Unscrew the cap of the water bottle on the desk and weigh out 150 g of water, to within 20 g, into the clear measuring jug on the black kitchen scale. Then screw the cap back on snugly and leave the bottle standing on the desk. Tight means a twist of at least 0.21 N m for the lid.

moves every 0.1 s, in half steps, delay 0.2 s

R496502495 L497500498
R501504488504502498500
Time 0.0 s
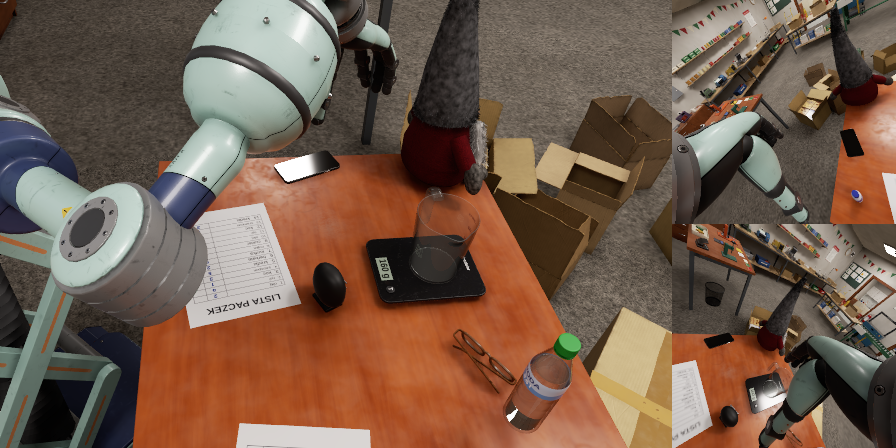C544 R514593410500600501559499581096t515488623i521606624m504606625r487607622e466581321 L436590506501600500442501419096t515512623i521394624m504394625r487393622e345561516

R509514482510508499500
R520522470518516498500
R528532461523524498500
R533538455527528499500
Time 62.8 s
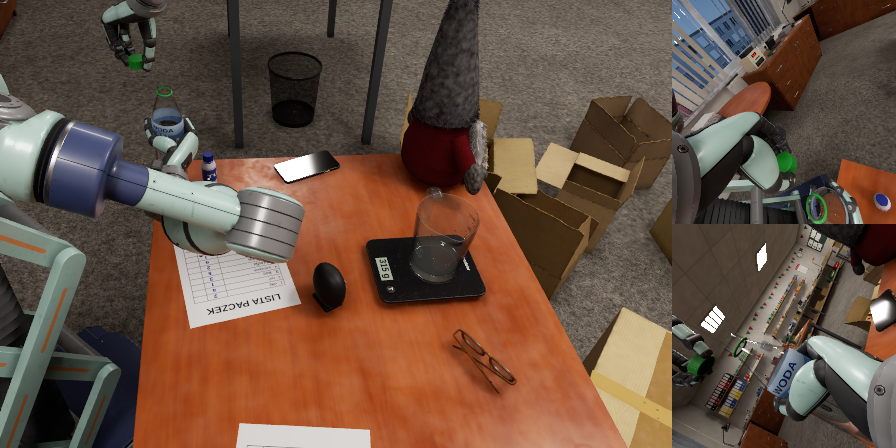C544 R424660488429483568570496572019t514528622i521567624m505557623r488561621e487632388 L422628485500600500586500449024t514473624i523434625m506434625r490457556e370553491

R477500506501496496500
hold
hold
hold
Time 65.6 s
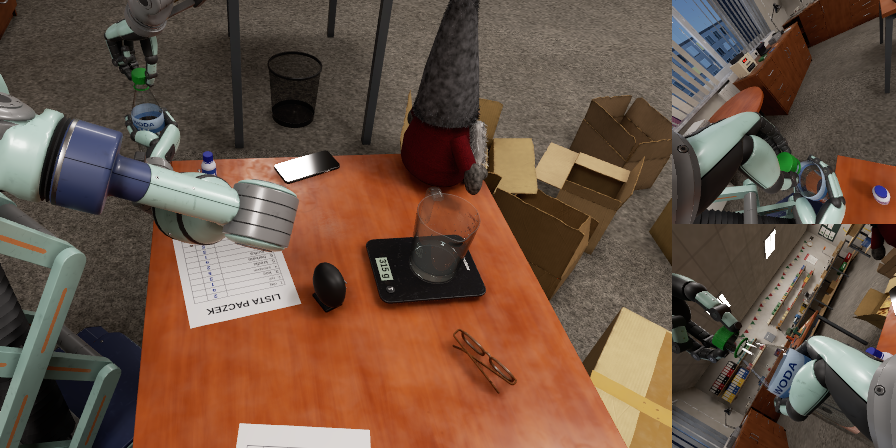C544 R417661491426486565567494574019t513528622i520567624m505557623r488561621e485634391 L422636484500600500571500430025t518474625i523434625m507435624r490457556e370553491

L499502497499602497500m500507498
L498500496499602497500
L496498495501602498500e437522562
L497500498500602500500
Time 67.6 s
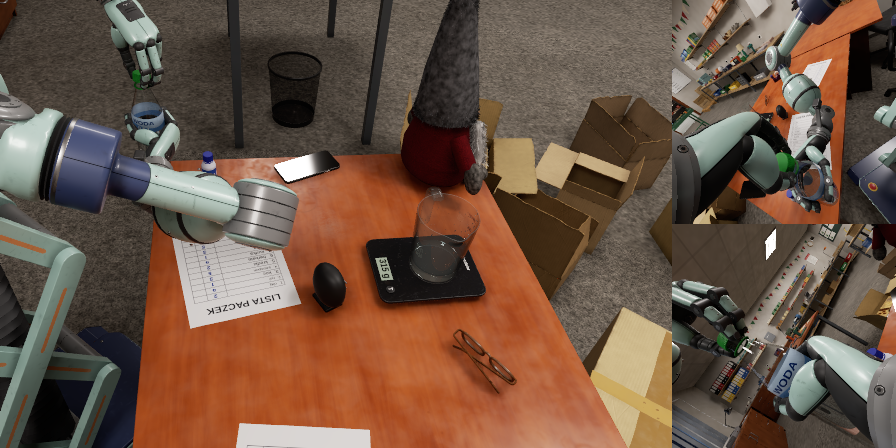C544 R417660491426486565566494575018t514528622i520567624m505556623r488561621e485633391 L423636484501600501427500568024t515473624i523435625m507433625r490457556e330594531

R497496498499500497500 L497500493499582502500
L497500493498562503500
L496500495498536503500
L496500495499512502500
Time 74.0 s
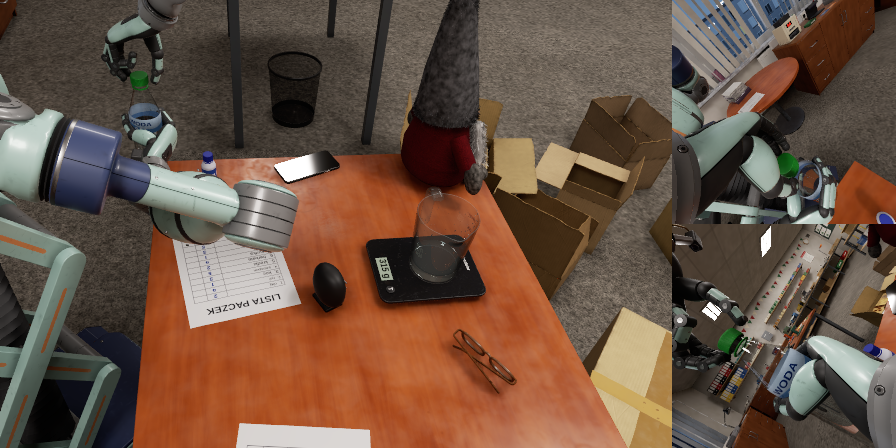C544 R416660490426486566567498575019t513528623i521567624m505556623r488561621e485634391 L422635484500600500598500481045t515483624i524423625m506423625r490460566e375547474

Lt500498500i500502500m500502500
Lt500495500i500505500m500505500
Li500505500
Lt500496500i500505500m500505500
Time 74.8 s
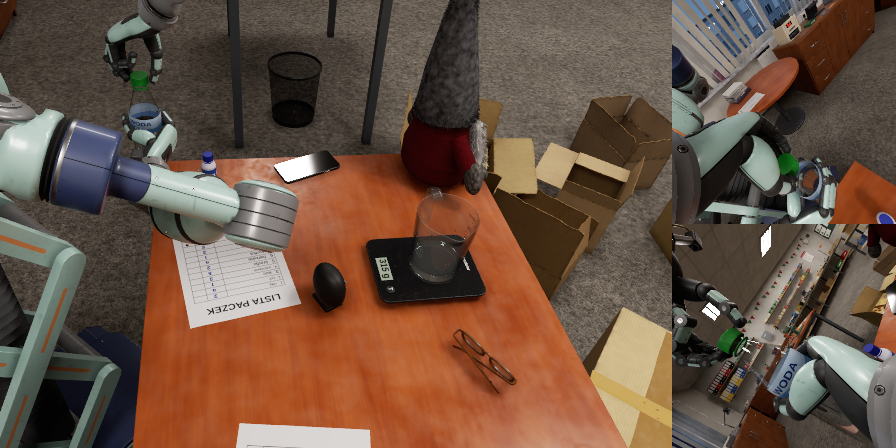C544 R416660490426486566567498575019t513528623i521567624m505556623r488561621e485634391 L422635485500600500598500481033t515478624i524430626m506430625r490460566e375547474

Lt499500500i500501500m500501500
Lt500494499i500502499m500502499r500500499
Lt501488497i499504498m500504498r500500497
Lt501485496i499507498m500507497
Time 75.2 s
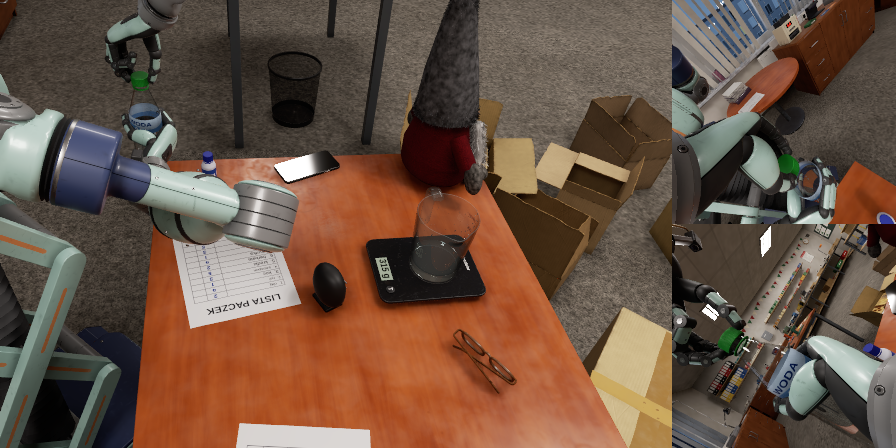C544 R416660490426486566567498575019t514528623i521567624m505556623r488561621e485634391 L422635485500600500598500481027t515476625i524434626m506433626r490460566e375547474

Lr500500497
Li499508498m499508497r500500497
hold
Lr500500497
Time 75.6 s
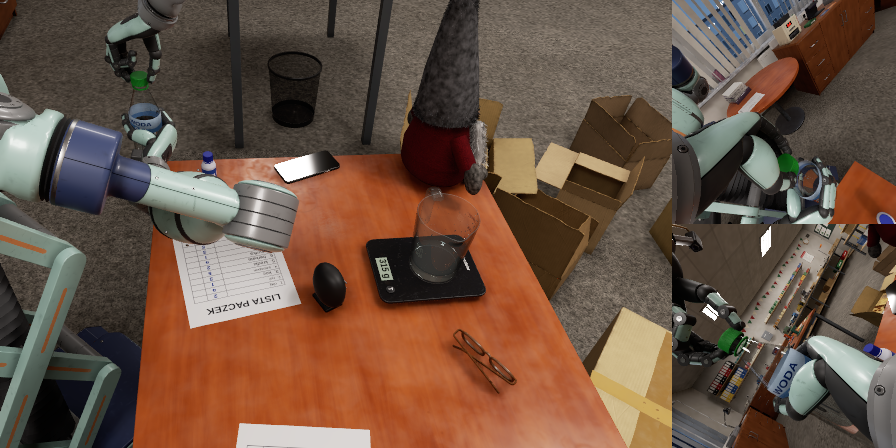C544 R416660490426486566567498575019t514528623i521567624m505556623r488561621e485634391 L422635485500600500598500481024t516473624i524435625m507433625r490460563e375547474

hold
L497498498500502500500r500499497
L497500498500516500500e508520517
L498500496500530500500e504520529
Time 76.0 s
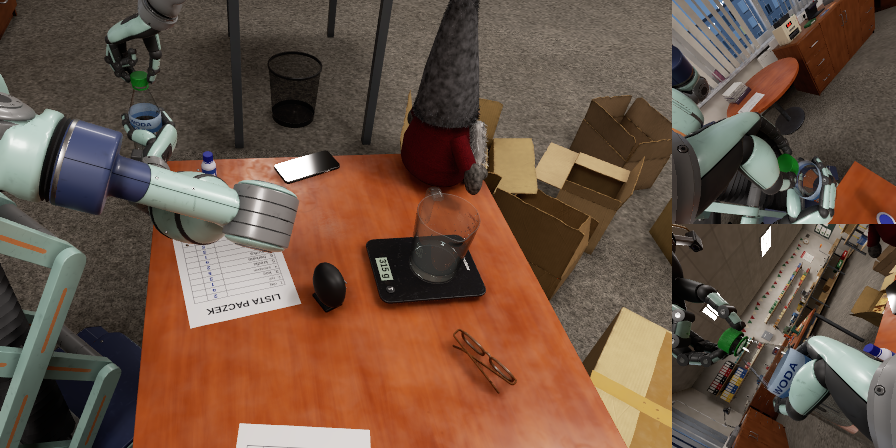C544 R416660490426486566567498575019t514528623i521567624m505556623r488561621e485634391 L422635485500600500598500481024t515473624i524435625m506433625r490460559e375547474

L498500496500544500500r500499498e499524545
L497500498500556500500e493528560
L497502498500568500500e488536572
L497502498500578500500e483546583
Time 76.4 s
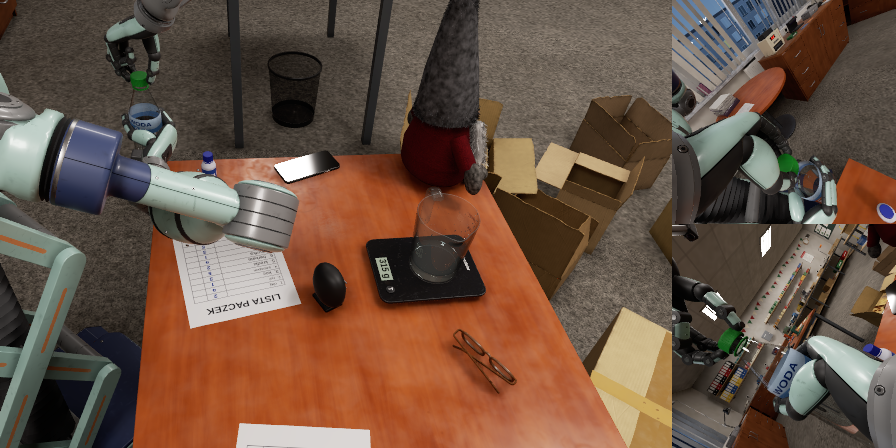C544 R416660490426486566567498575019t513528623i521567624m505556623r488561621e485634391 L422635484500600500591500458024t516473624i524435625m506434625r490458557e373548481

L498502496500586500500e478560594
L498502496500594500500e472574599
R498496499 L498500496500596500500e465560585
L497502498501596498500
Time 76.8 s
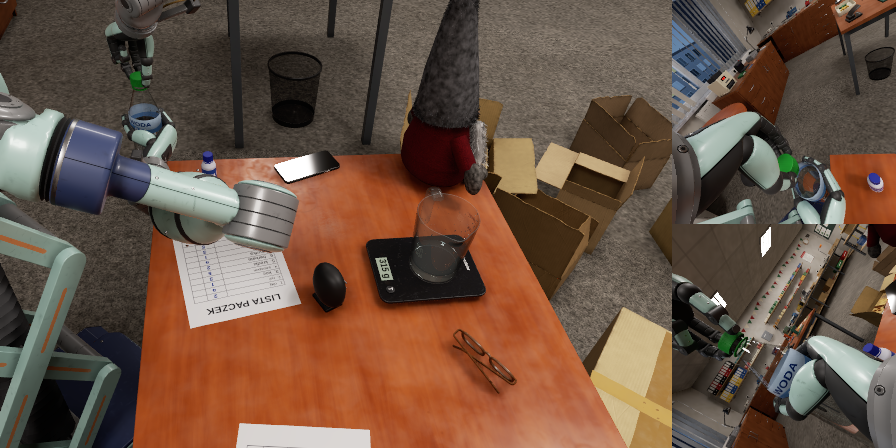C544 R416661490426486566567498575019t513528623i521567624m505556623r488561621e485634391 L422635484500600500552500414024t516473624i524435625m506434625r490458556e367557498

L498500496501598498500
L496500495500596500500t499486496m501506498r500499500
L495500497500596500500e429512556
L497502498500596500500
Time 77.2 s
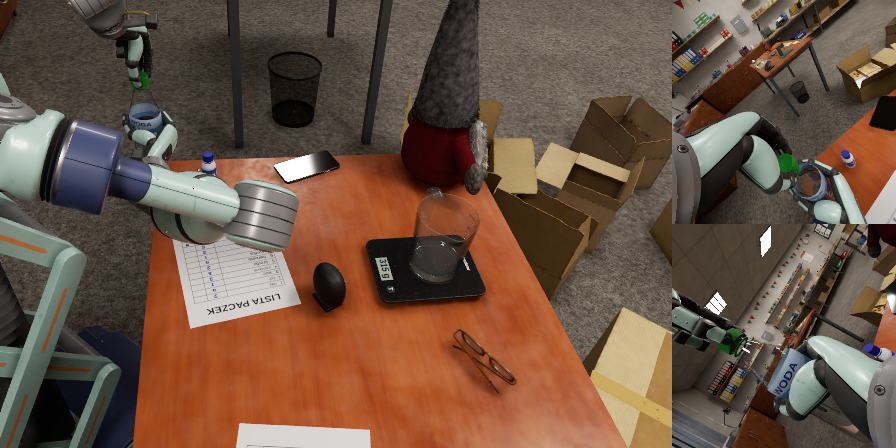C544 R416661490426486566567498575019t513528623i521567624m505556623r488561621e485634391 L422636484501600500492500400024t516473624i524435625m506434625r490458556e360559506

L497502498500600500500
L496502499500598500500e415540559
L496502499498592499500
L496502499498590499500
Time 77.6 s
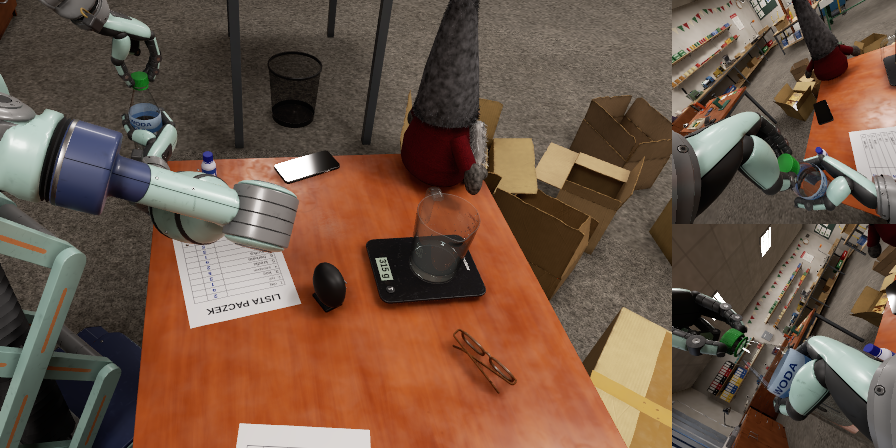C544 R416661490426486566567498575019t513528623i521567624m505556623r488561621e485634391 L422636484500600500423500436024t516473624i524435625m507434625r490457556e340563520

L497502498497582501500e446540531
L497502501500574500500
L498502499500568500500
L498502499497564501500
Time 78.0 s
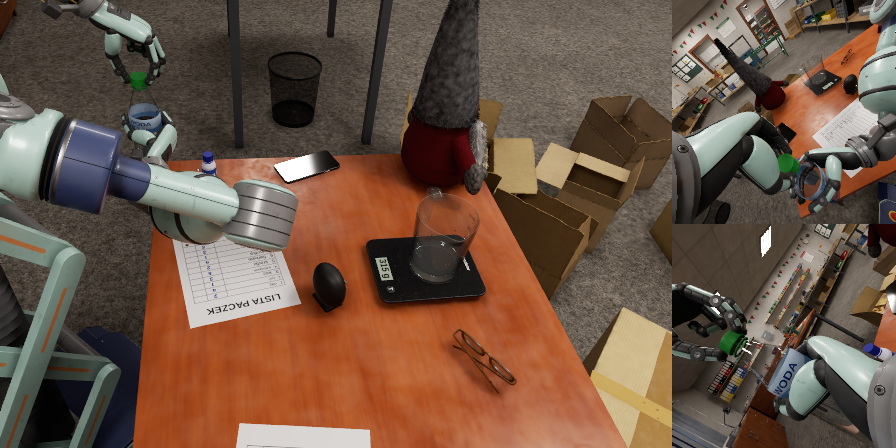C544 R415660490426486566567498575019t513528623i521567624m505556623r488561621e485634391 L422636484500600500400500493024t516473624i524435625m507433625r490457556e328569526

L498502499497564501500e499574523
L498502499497564501500e511606527
L497504498499568502500e526630522
L497504498499576502500e547638509
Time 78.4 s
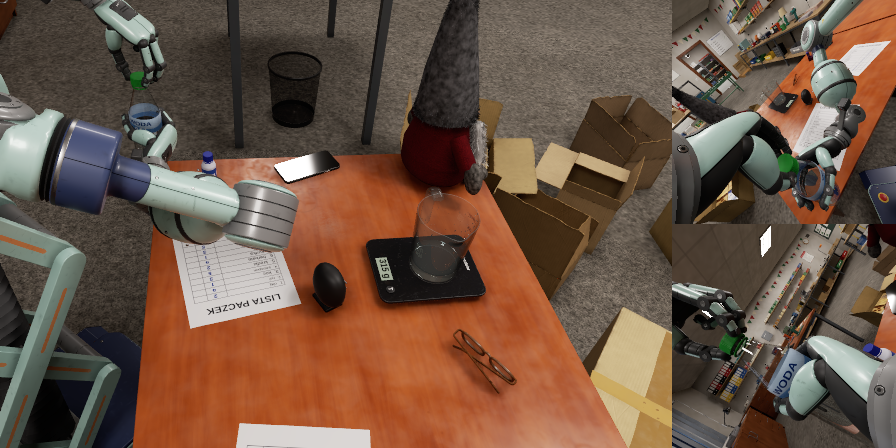C544 R416661490426486566567498575019t513528623i521567624m505556623r488561621e485634391 L422636484501600501408500540024t516473624i524435625m507433625r490457556e326581530

L498504496499584502500e564622494
L498502496498590503500
L498502496497588501500
L498504496497574501500
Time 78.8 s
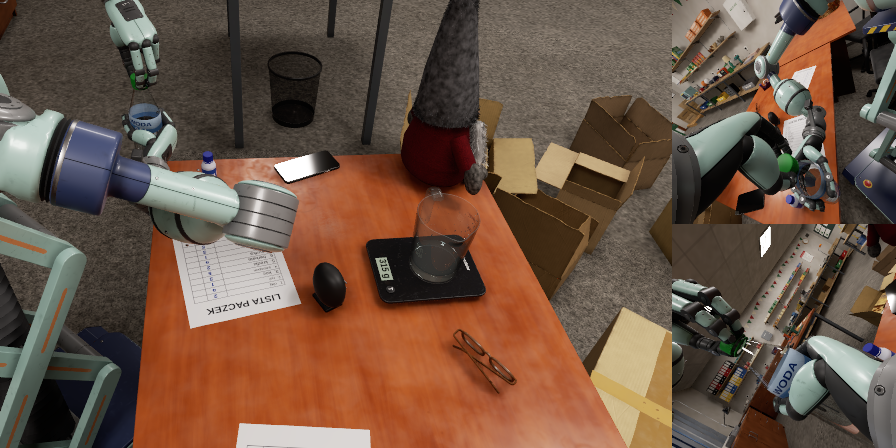C544 R416661490426486566567498575019t513528623i521567624m505556623r488561621e485634391 L422636484501600501443500582024t516473624i524435625m507433625r490457556e335602530

L498502496499552502500
L498500496501526503500
Lt498487497m500507498
hold
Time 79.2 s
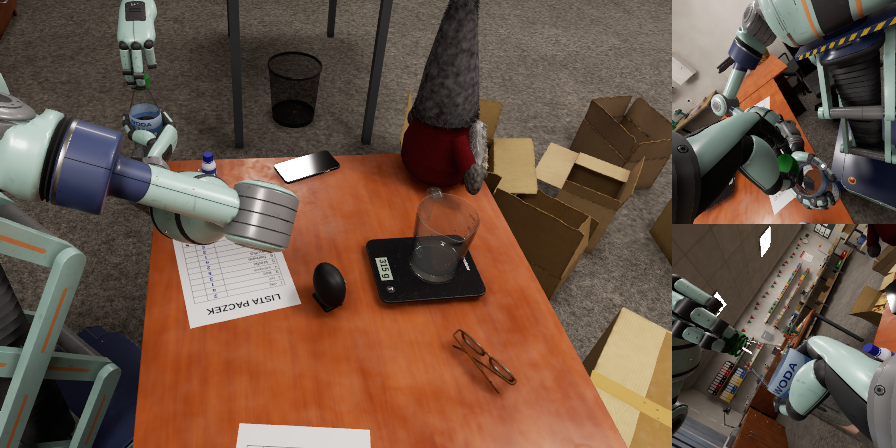C544 R416661490426486566567498575019t513528623i521567624m505556623r488561621e485634391 L422636485501600500484501599024t516473624i524435625m507433625r490457556e343604527

hold
Lt498483495i499509497m499508497
L498502496499502502500t499473491i498514496m499513495
L498502496499514502500t500469488i498515495m499515494
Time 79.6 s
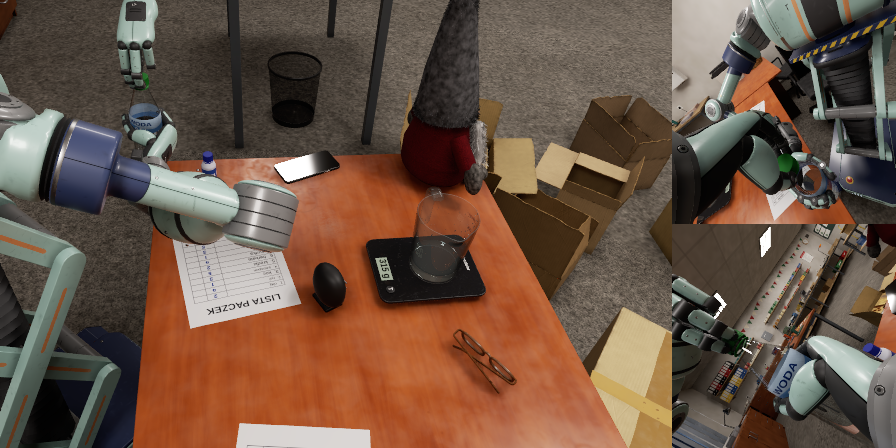C544 R416661490426486566567498574019t513528623i521567624m505556623r488561621e485634391 L422636484501600500487500599024t516473624i524435625m507434625r490457556e344604527

L497502498499528502500i497515495
L498502496501544503500i497516495m500516494e548496479
Re501494513 L498500496501554503500t499471489
L498500496502560501500e558484471
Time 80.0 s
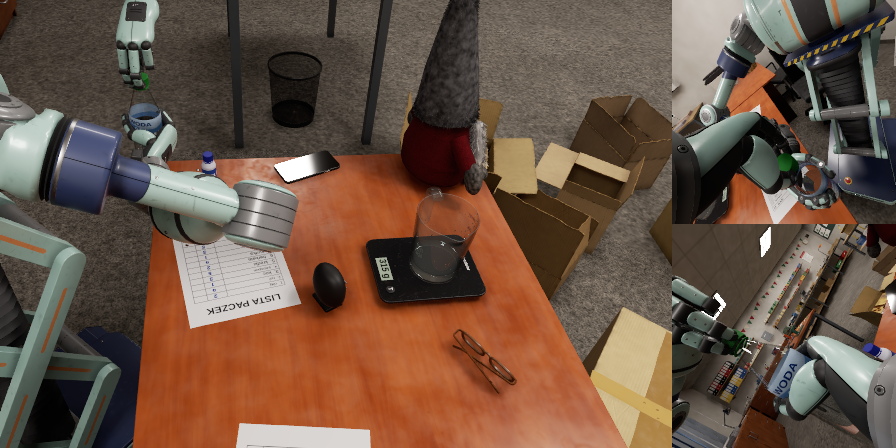C544 R416661490426486566567498574019t513528623i521567624m505556623r488561621e485634391 L421636485501600500497500600022t517472624i524435625m506434625r490457556e347605526

L498498496500560500500e556478470
L498502496499554502500t494470488m500514494e549470470
L498500496501548503500e546468471
L497502498502538501500e538472475
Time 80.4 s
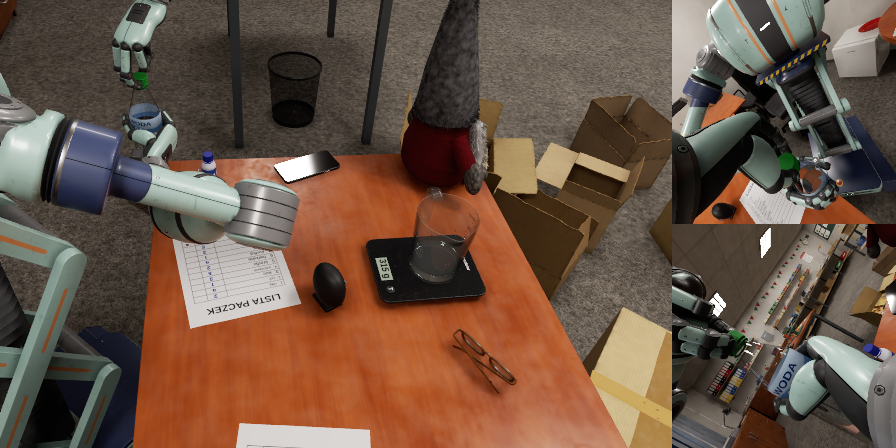C544 R416661490426486566567498574019t513528623i521567624m505556623r488561621e485633392 L422636485501600499541500591022t522472624i523434625m506436625r490457556e357599521

L498500496502528501500t490470488i499518494m500512495e532478478
L497500498502516501500
Lt488470488
hold
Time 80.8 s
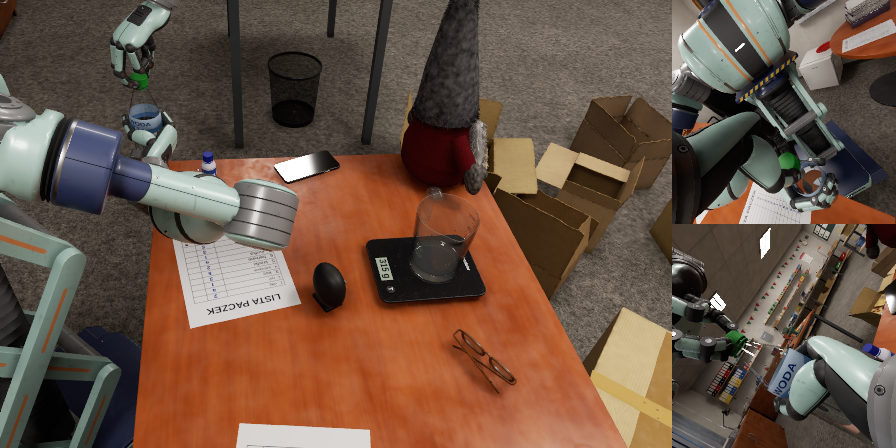C544 R416661490427486566567498574019t513528623i521567624m505556623r488561621e485634392 L422636485501600499560500580022t522472624i523434626m505436624r490457556e361594518

Rt506524492r500499500
L497500498502504501500t488470488i497517494
L498500496502514501500e520490484
L498500496502522501500t487470488e525484481
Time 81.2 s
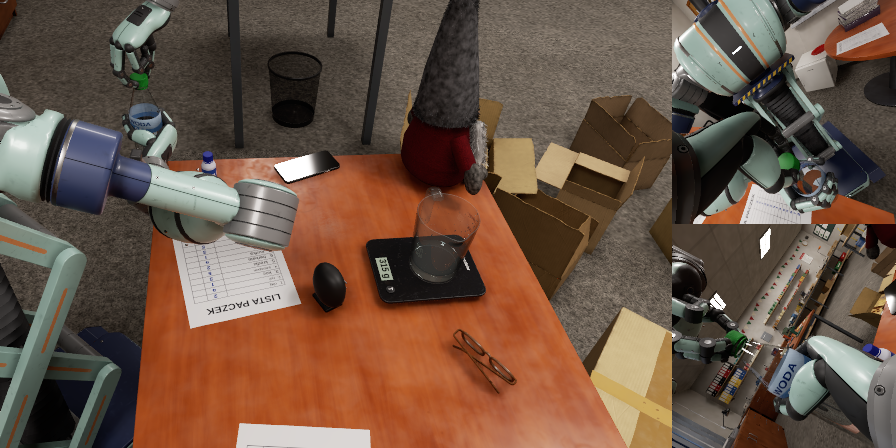C544 R416661490427486566567498574018t513528622i521567624m505556623r488561621e485634392 L422636485501600500562500579022t521472624i524434626m505436625r490457556e361593518

L498500496502518501500
L497500498t485471488i498518494
R497498498498496499500
hold
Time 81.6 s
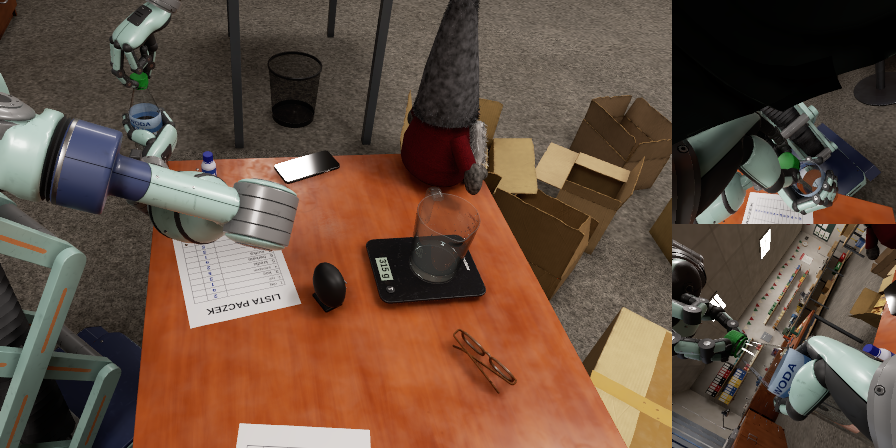C544 R416660490427486567568497574018t513529622i521567624m505556623r488561621e485634392 L422636485501600500569500572022t522471624i523434626m504436624r490457556e363590517

R498496496
Lt491477492i499514496m501509496
Lt495492498i500505499m501503499
Lt500501500i500499500m500499500
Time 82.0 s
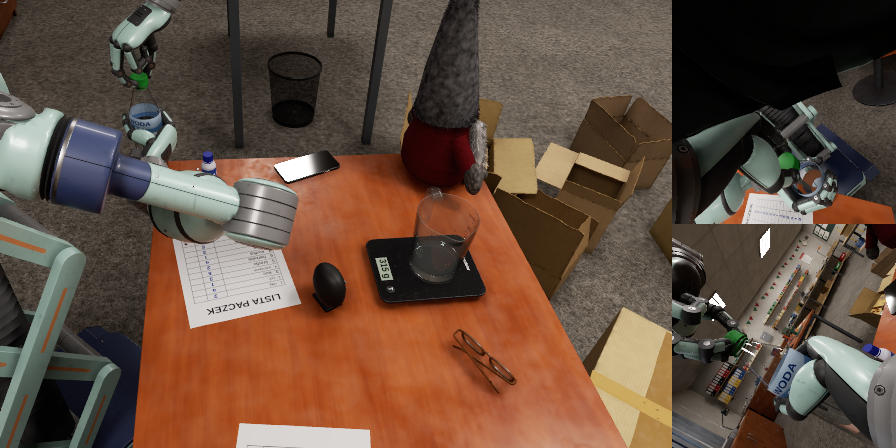C544 R416661490427486567568498574018t513529622i521567624m505556623r488561621e485634392 L422636485501600500569500572022t521472624i523434626m504436624r490457556e363590517

hold
Lt498501500m500498500
Li500499500
Lt498502500i500497500m500497500
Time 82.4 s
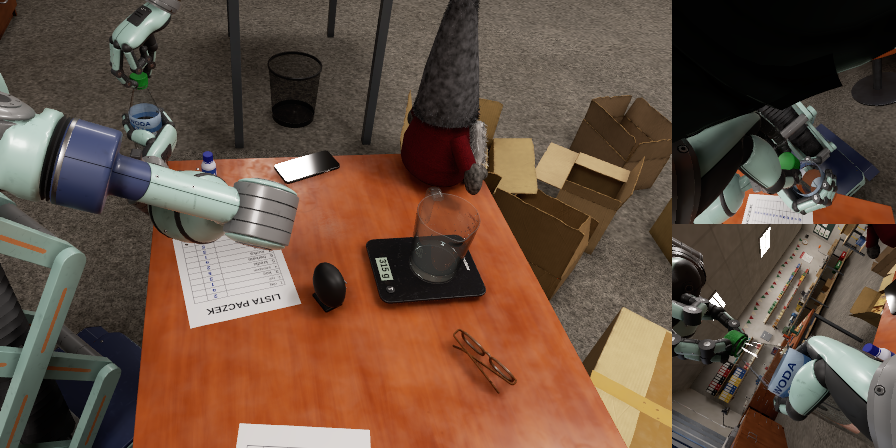C544 R416660490426486566567498574017t514529622i521567624m505556623r488561621e486633392 L422636485501600500570500572025t523474624i523432626m504435624r490457556e363590516

Lt497507500i500494500m500492501r500501503
Lt494511500i500492500m501487501r500501505
Lt495510500i500492500m502489501r500501505
Lm502494500r500501505
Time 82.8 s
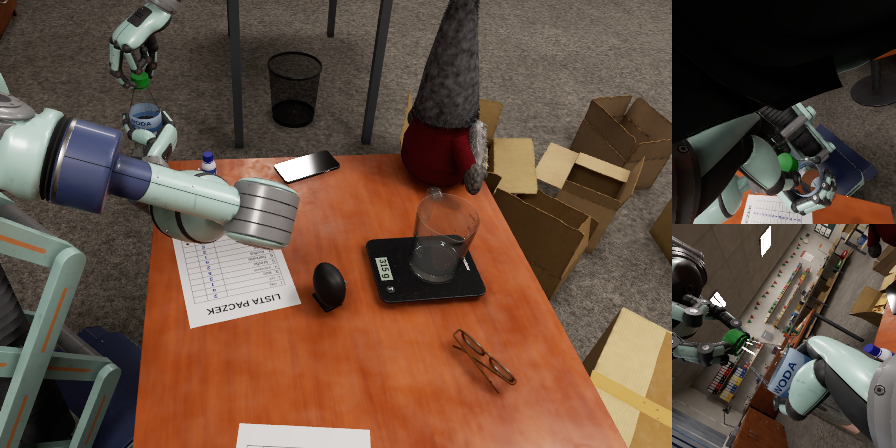C544 R416660490426486566566498575017t514529622i521567624m505556623r488561621e486633392 L422636485500600500570500571032t521476624i523429626m504431625r490457557e363590516

Li501498500r500501505
Rt503522493 Lt499500500r500501504
hold
L498496496
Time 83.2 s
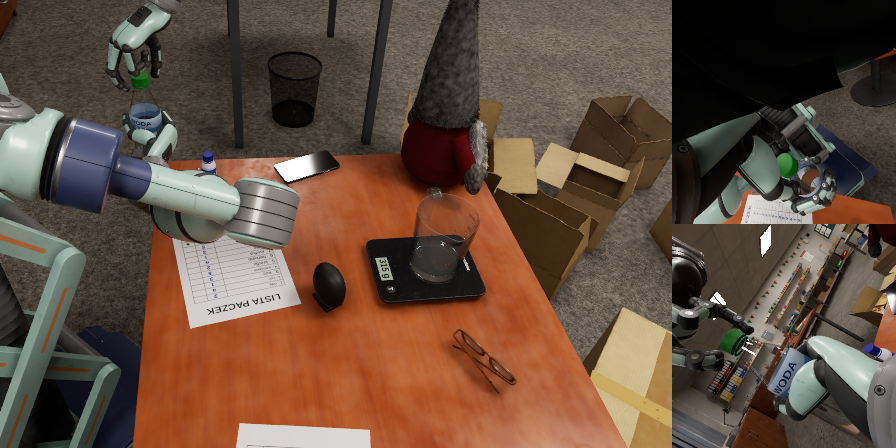C544 R416660490426486566566498575017t514529622i521567624m505556623r488561621e486633392 L422636485500600500570500571050t516486624i524421626m506420625r490459564e363590516

L498480496e511492491
L498462496e509484489
L497448498e509480489
L497440498e511480488
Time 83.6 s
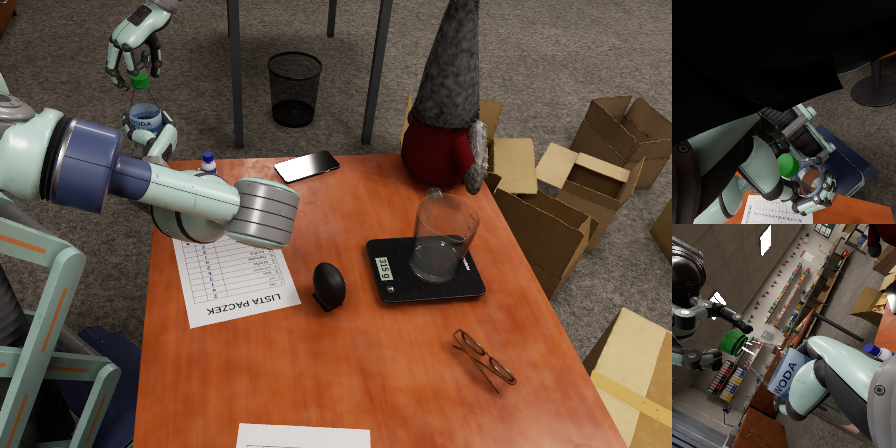C544 R416661490426486566566498575017t514529622i521567624m505556623r488561621e486633391 L422634485500600500570500571050t515486624i524421626m506420625r490459566e363587516

L497446498e511482488
L498460496e513490487
L498478496e511498491
hold
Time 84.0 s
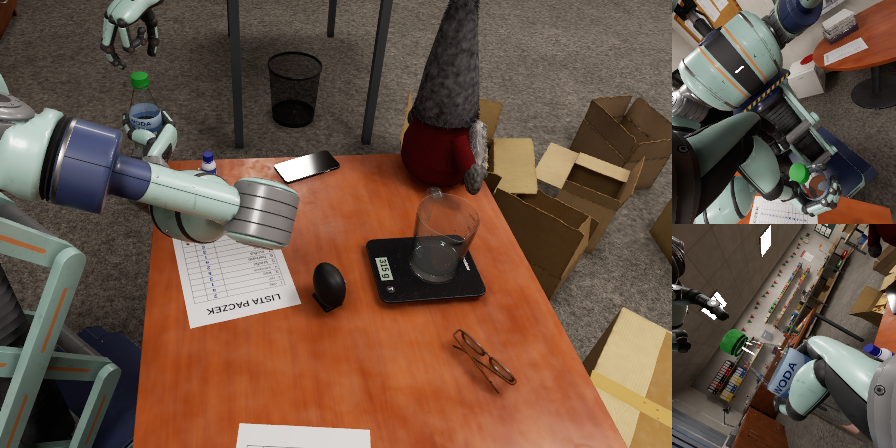C544 R416660490426486566566498575017t514529622i521567624m505556623r488561621e486633392 L422624485500600500570499571050t515486624i524421626m506420625r490459566e363583515

hold
hold
R517498485500508500500
R540500469500516500500
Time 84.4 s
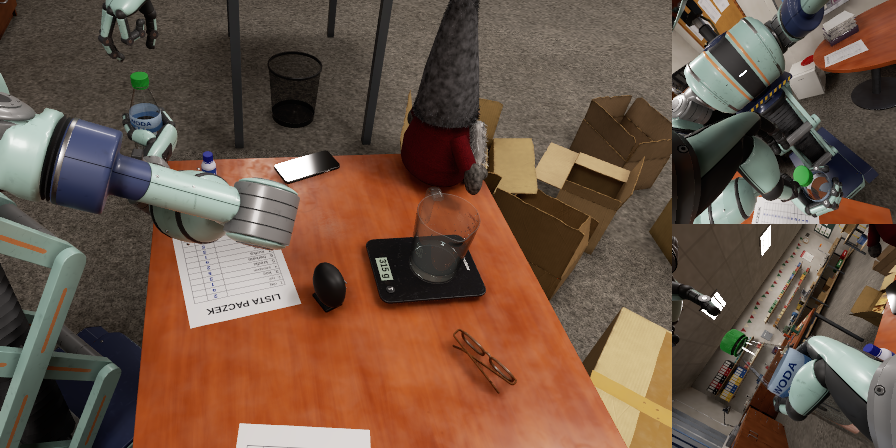C544 R416660490426486566566498575017t514529622i521567624m505556623r488561621e486633392 L422621485500600500570500571050t515486624i524421626m506420625r490459566e363581514

R564500454501524498500
R580502445499528497500e508484441
R589502446499532497500e507480442
R592502453501534498500e503484452
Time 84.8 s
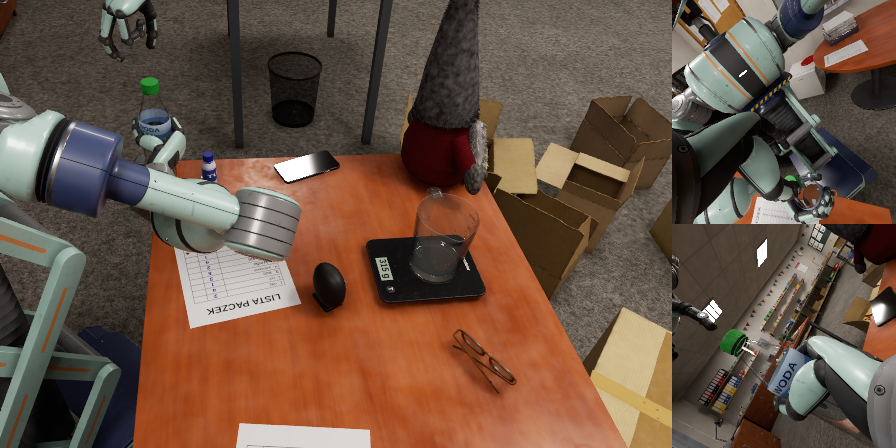C544 R426661484435486575575497566018t514529622i521567624m505556623r488561621e487631380 L422621485500600500570500571050t515486624i524421626m506420625r490459566e363581514

R594502467501536498500e500490464 L497498498
R598502479500536500500e500492478
R600502490500538500500e501494491
R600502497501538498500e501498503
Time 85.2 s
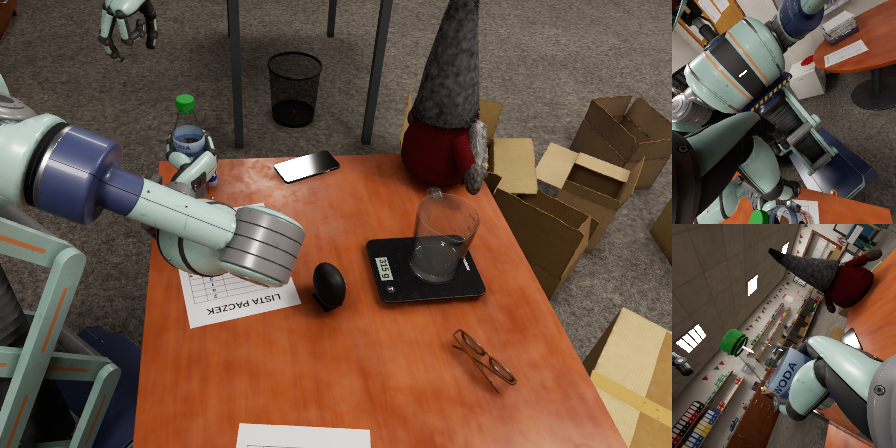C544 R447662476455486588589497545018t514529622i521567624m505556623r488561621e488628369 L422621485500600500570500571050t515486624i524421626m506420625r490459566e363581514

R597502502501536498500e501502513
R597504507498536499500e501504520
R599502513498538499500t502522493r500498500e502506530
R600500516500538500500e502508537
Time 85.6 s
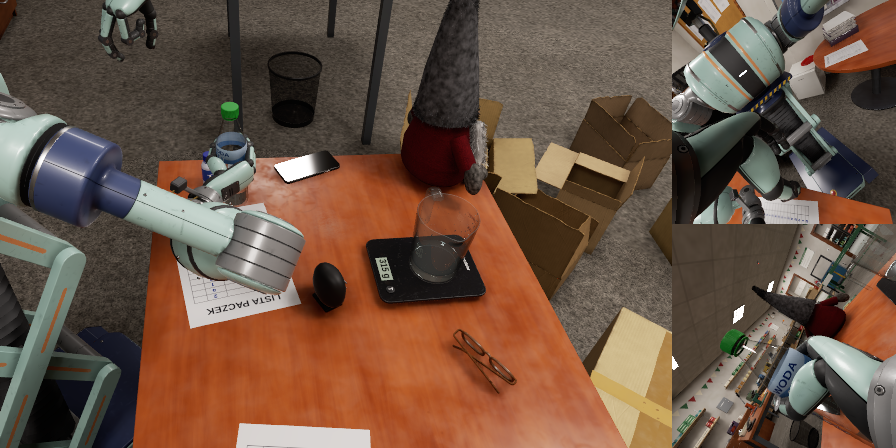C544 R470663476480486597598496520018t514529622i521567624m505556623r488561621e488628368 L422621485500600500570500571050t515486624i524421626m506420625r490459566e363582514

R599502518501536498500e500512543
R598502519499536497500e499514548
R597502521498536499500e497514551
R595504520500536500500e496518557
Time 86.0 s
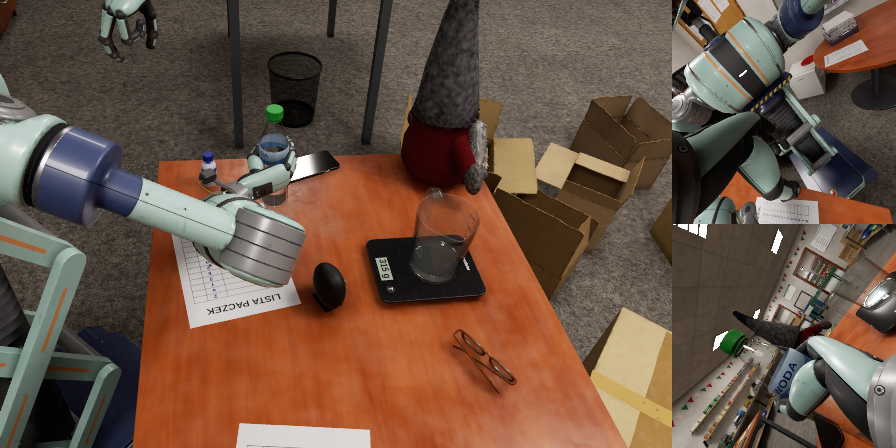C544 R492663480506485599600495494018t513529622i521567624m505556623r488561622e488629374 L422621485500600500570500571050t515486624i524421626m506420625r490459566e363581514

R593512519500536500500e491524564
R586526519498534499500e488528569
R565540514498526499500r500497499
R539548509500516500500
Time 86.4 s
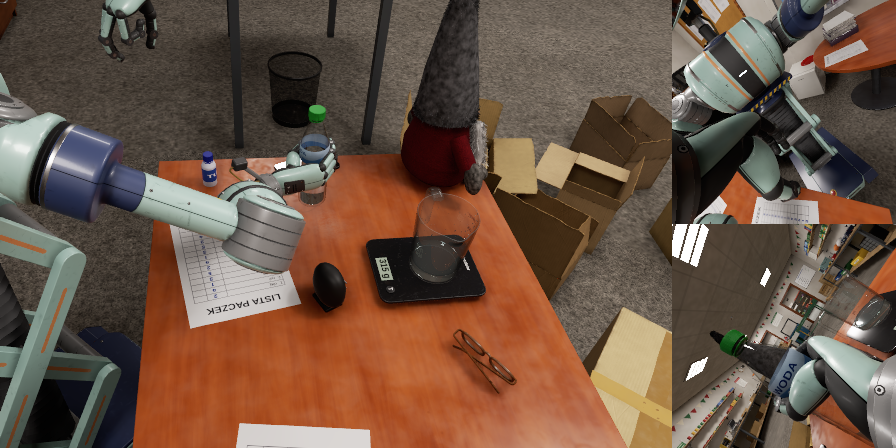C544 R514666485531485594595495468018t513529622i521567624m505556623r488561622e487632383 L422621485500600500570500571050t515486624i524421626m506420625r490459566e363581514

R516548501
R501540498
R498528496
R496516499
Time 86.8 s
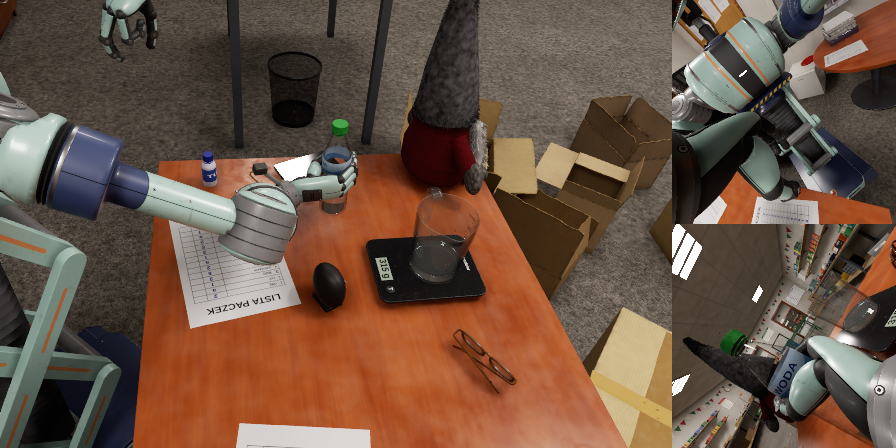C544 R522675486540484590591495459018t513529622i521567624m505556623r488561621e484638389 L422621485500600500570500571050t515486624i524421626m506420625r490459566e363581514

R497506498
R497500498
hold
hold
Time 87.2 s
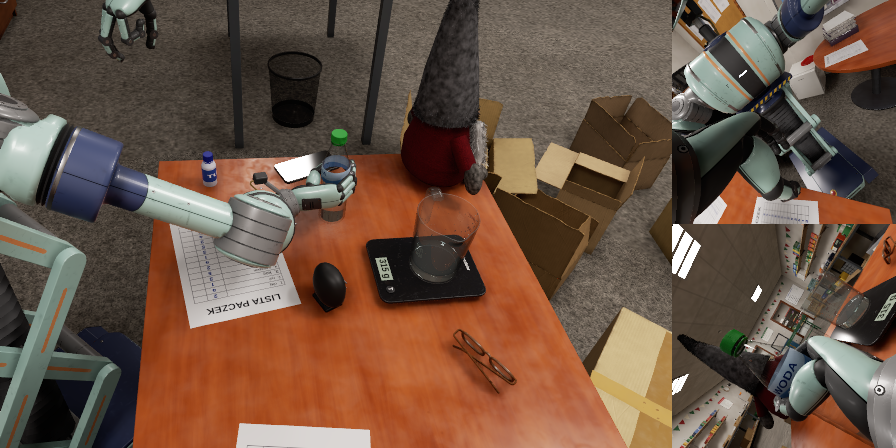C544 R522680486540484590591495459018t513529622i521567624m505556623r488561621e482640390 L422621485500600500570500571050t515486624i524421626m506420625r490459566e363581514

hold
hold
R498494499
hold
